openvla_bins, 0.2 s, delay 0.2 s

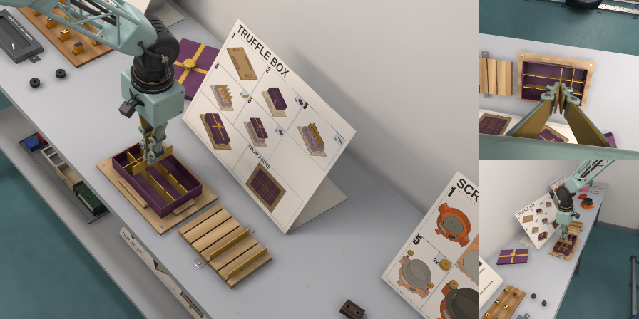R -199 -12 1820, -8 64 76, -65 -62 44, 1. Camera 1491, 8 -64 -77

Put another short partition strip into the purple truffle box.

128 130 130 126 127 128 0
